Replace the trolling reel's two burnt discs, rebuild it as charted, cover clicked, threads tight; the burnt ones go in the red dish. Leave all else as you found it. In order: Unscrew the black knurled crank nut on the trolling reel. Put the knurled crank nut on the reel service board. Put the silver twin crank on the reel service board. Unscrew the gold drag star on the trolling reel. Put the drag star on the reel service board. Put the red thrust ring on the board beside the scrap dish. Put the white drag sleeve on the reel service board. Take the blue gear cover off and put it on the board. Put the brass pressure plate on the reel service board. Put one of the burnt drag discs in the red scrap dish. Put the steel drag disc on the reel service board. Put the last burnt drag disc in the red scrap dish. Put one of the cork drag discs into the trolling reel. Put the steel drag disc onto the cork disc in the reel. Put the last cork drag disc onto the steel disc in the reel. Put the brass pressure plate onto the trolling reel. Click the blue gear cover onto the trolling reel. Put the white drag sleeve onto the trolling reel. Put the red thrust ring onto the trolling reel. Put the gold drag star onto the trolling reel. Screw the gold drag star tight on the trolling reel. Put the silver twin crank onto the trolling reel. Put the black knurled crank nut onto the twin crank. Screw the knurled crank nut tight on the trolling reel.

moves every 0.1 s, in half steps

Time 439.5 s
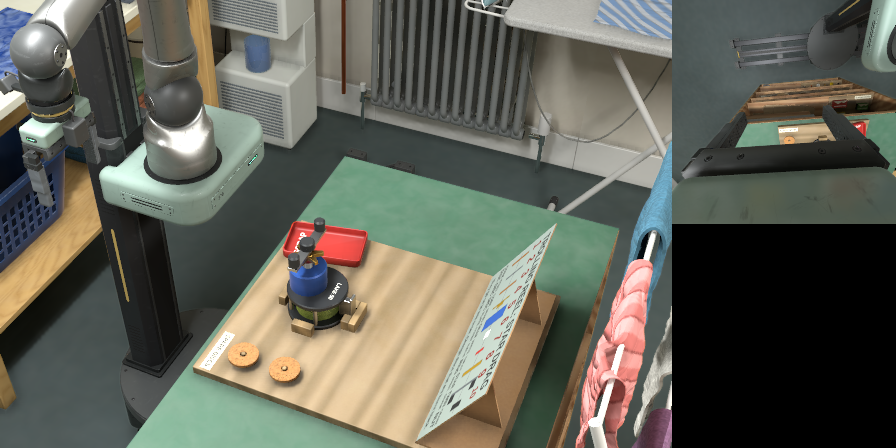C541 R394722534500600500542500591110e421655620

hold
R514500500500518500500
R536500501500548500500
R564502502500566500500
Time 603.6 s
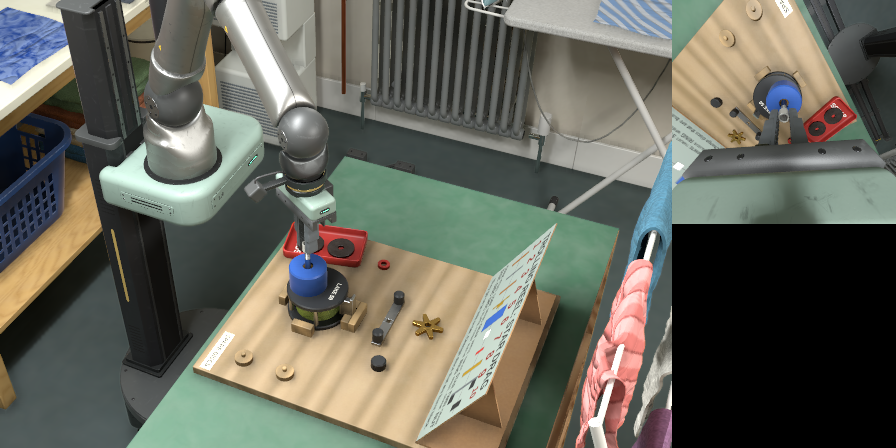C541 R486759534500600500444500583014e444663605

R500532500
R500538500
R500538500
R500526500
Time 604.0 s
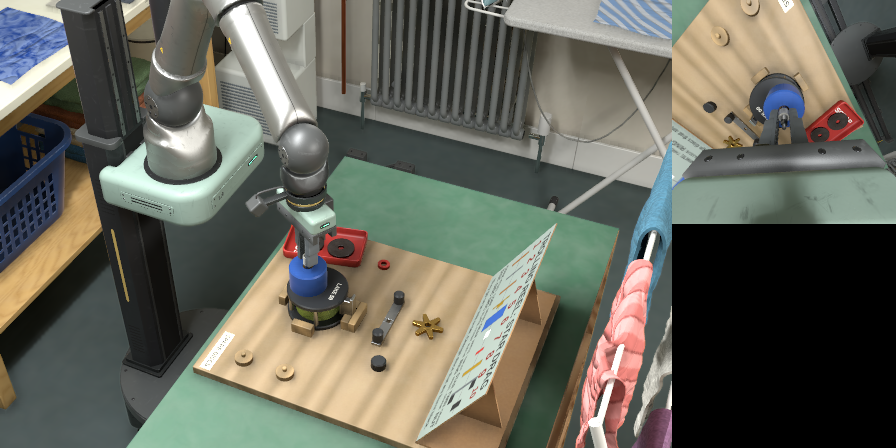C541 R486767534500600500444500583014e446665603

R500512500500500500512
R500504500
hold
hold
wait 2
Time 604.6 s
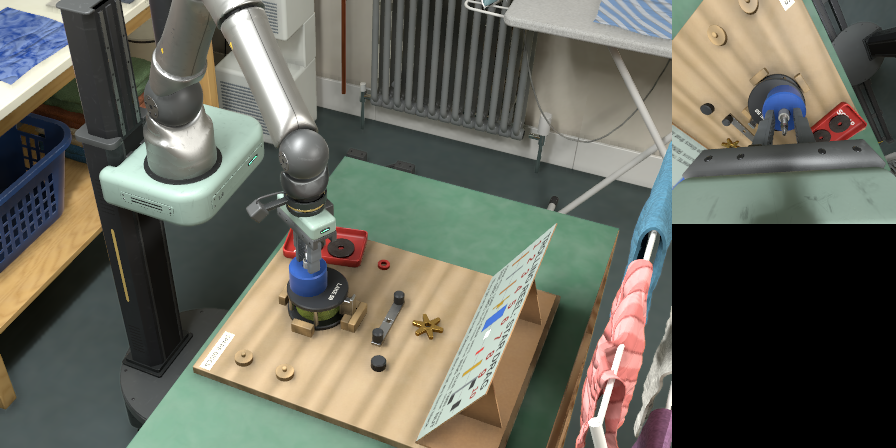C541 R486768534500600500444500583026e447665602

R500478500
R500456500
R500446502
R504448502500500500508
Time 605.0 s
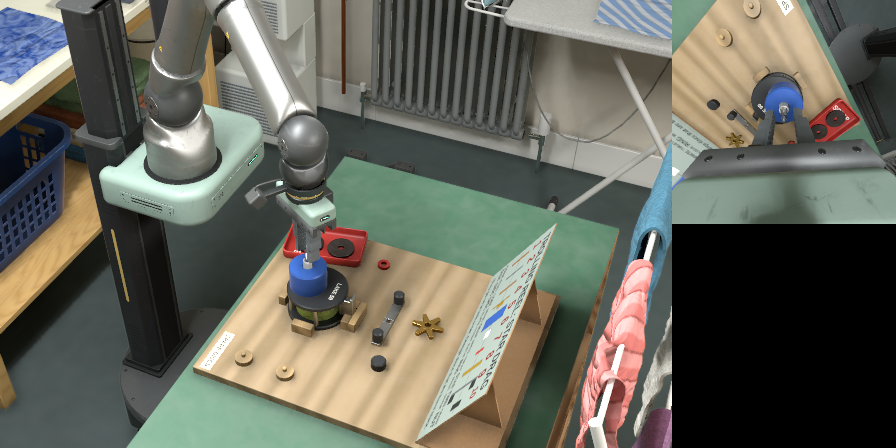C541 R486760534500600500444500583026e445663605

R519474512
R537504525
R553532539
R563548546
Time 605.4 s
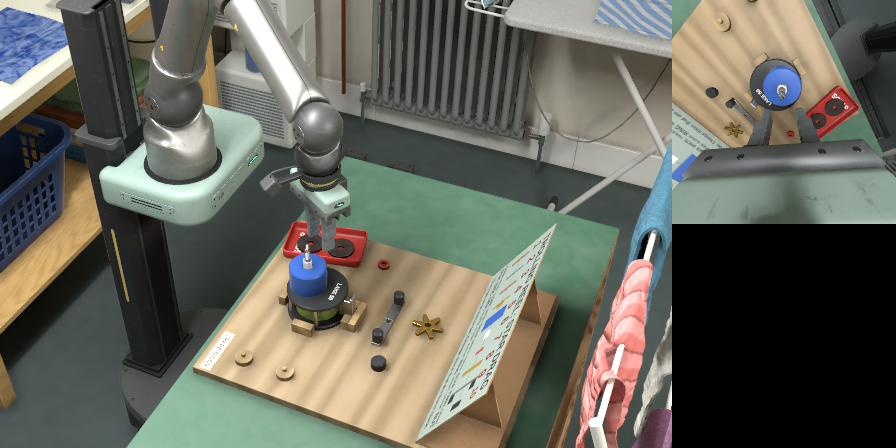C541 R494760540500600500444500583034e446663607

R564556549
R564560549
R563560546
R561562544
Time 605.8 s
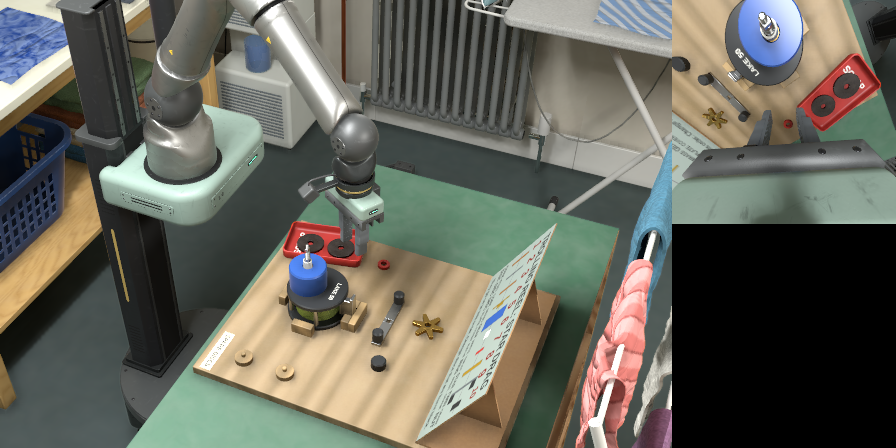C541 R508773550500600500444500583034e455667606

R559564544
R555560541
R541548529
R526536517
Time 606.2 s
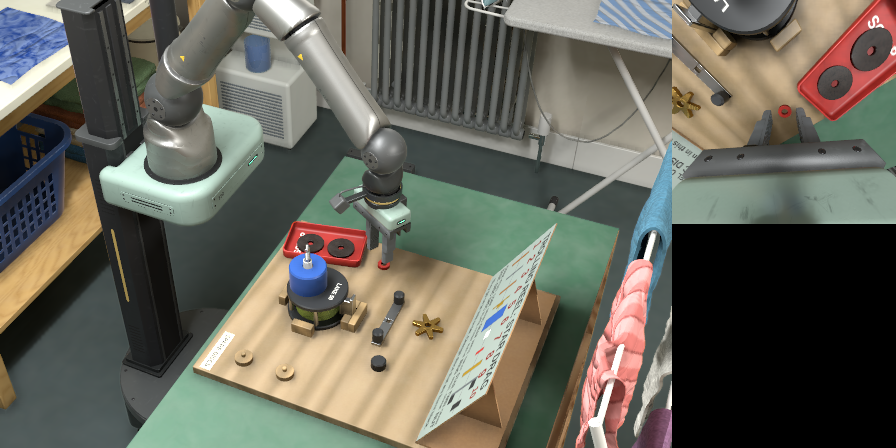C541 R519786559500600500444500583034e464672605

R511518509
hold
R500498500
hold
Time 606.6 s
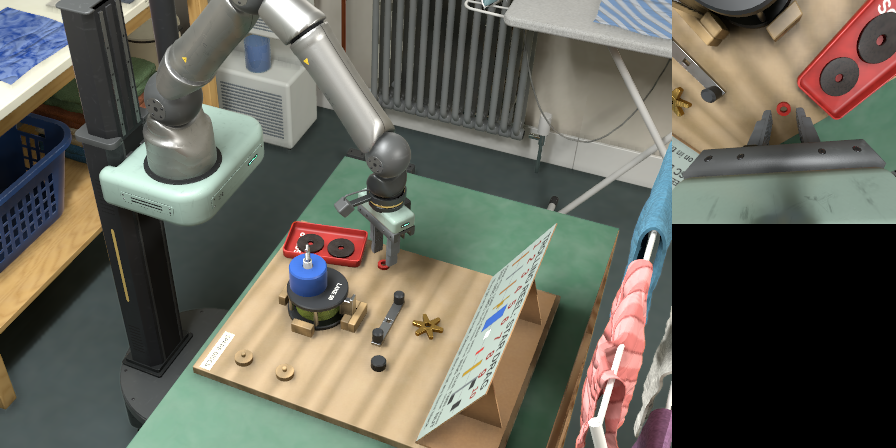C541 R521788560500600500444500583034e466673605

hold
hold
R500510498
R500518498
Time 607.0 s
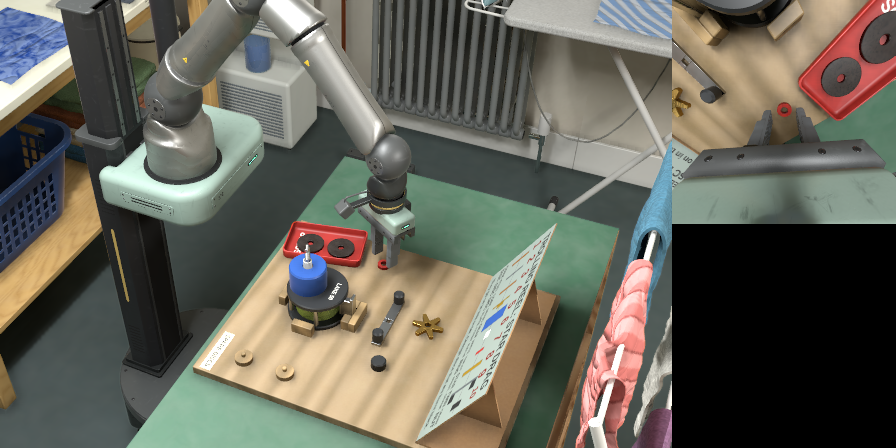C541 R521790560500600500444500583034e466674605

R500520500
R500520500
R500516500
R500510500
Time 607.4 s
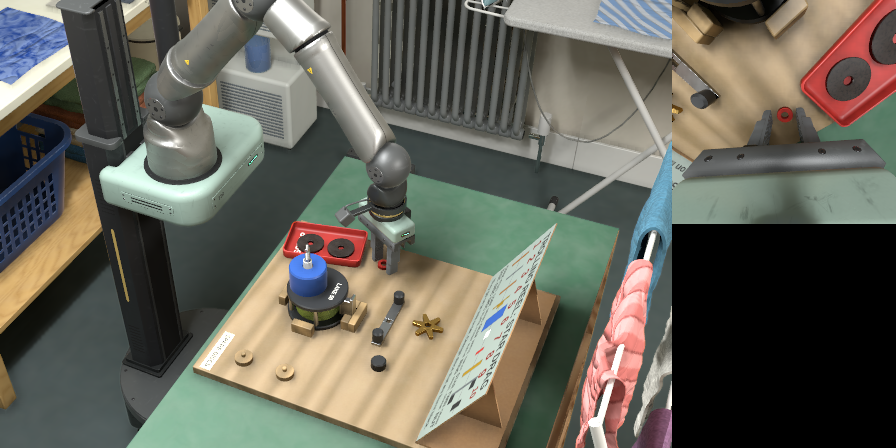C541 R521793560500600500444500583034e468675603

hold
hold
hold
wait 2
R500500500500500500485
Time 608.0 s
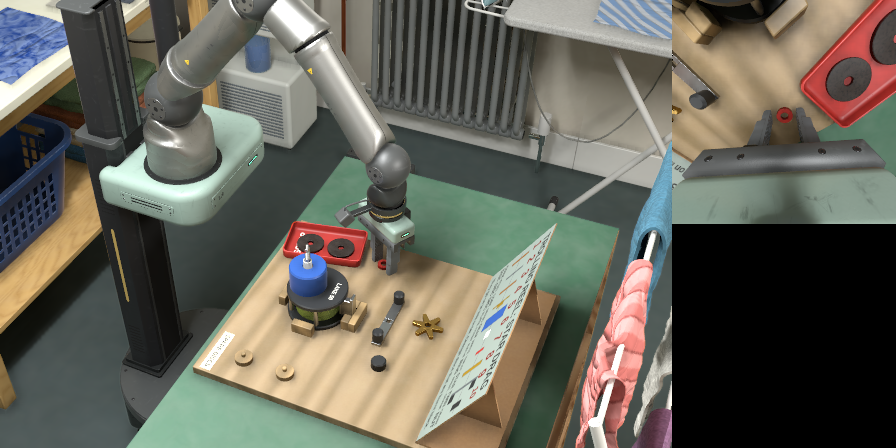C541 R521794560500600500444500583029e468676603

hold
hold
hold
R500488500
R498470498e492488513
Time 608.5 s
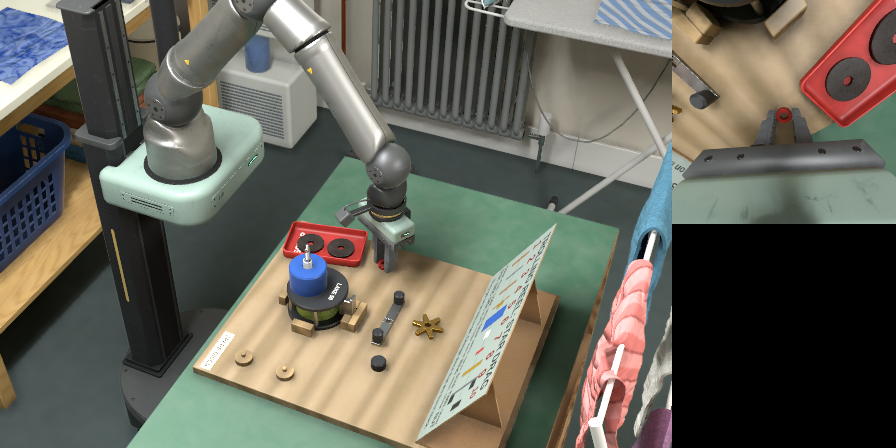C541 R521793560500600500444500583022e468675603

R487448490
R472432480
R459424471
R452426464
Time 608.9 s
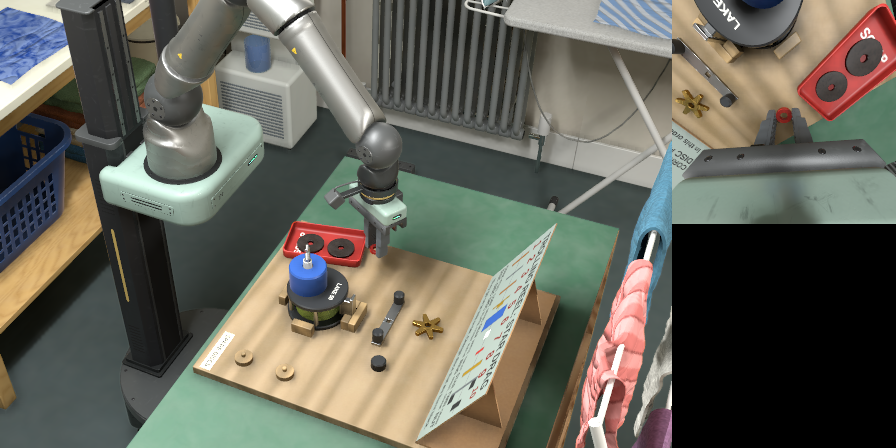C541 R515779556500600500444500583022e460669607

R447432459
R441436456
R439440456
R437442454
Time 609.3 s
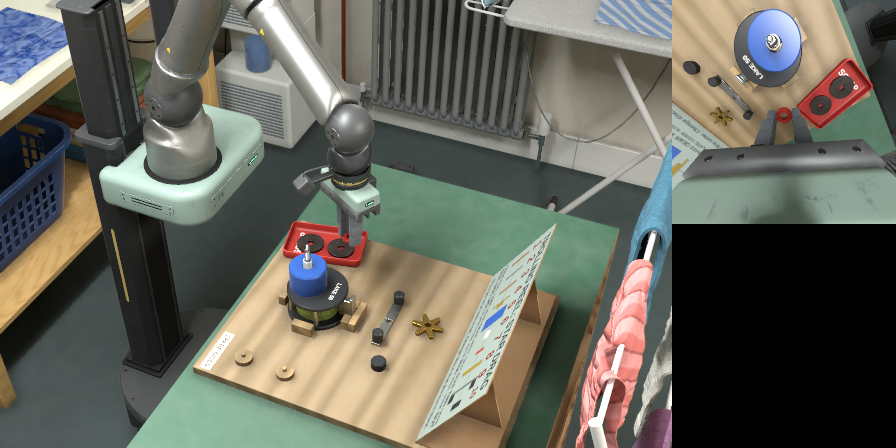C541 R503764546500600500444500583022e450664608

R437446454
R437454454
R445468459
R459488471
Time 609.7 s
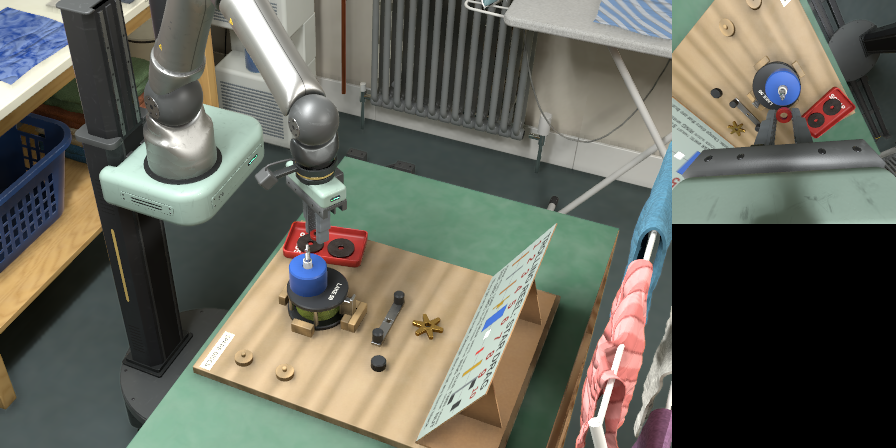C541 R489754536500600500444500583022e444662607

R478500485
R493502495
hold
hold
hold
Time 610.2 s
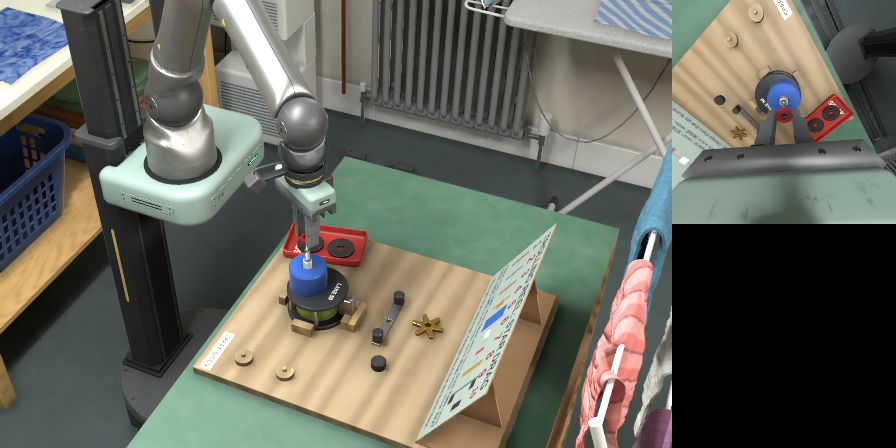C541 R486754534500600500444500583022e443662607

hold
R500510498
R500518498
R500522500
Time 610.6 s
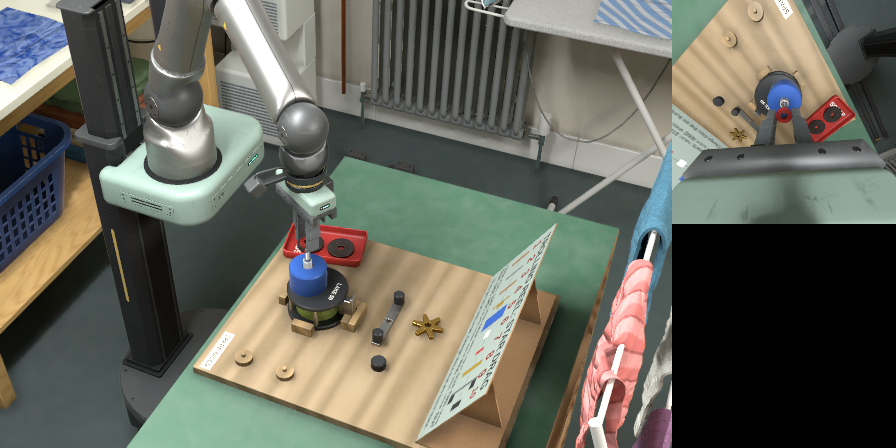C541 R486757534500600500444500583022e444663606

R500522500
R500522500
R500522500
R500526500
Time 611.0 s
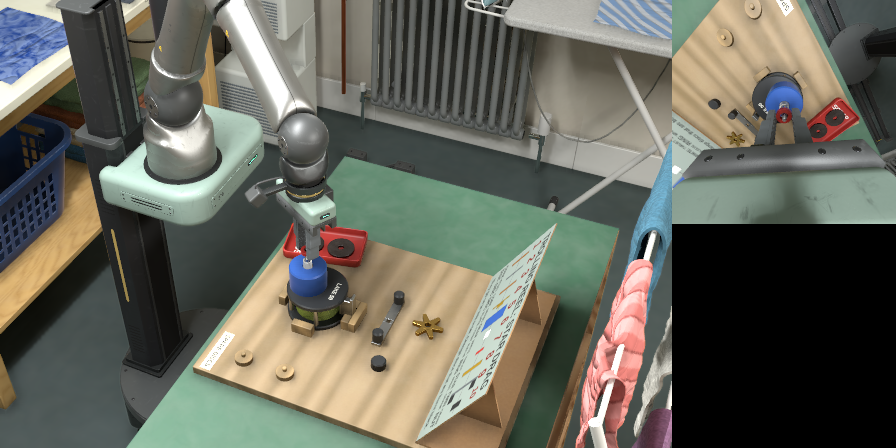C541 R486762534500600500444500583022e445663604

R500528500
R500520500
R500510500500500500513
hold
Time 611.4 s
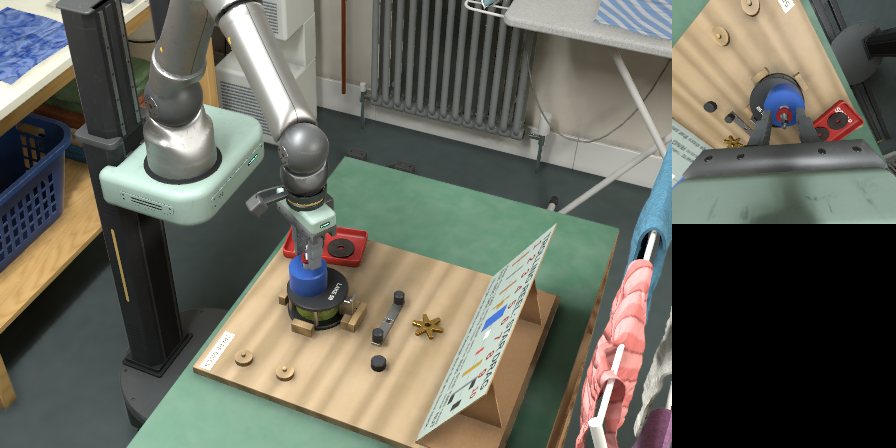C541 R486766534500600500444500583034e446664603

hold
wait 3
R500476500
R502452500500498500500
R510440497500492500500
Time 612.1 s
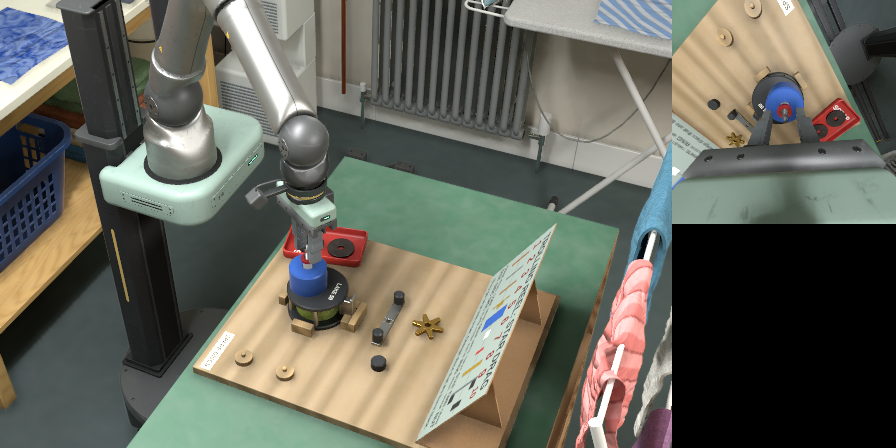C541 R487760534500600500444500583034e445663605

R527446493500486500533
R554476485500480500500
R579510478500478500500
R590538475500478500500
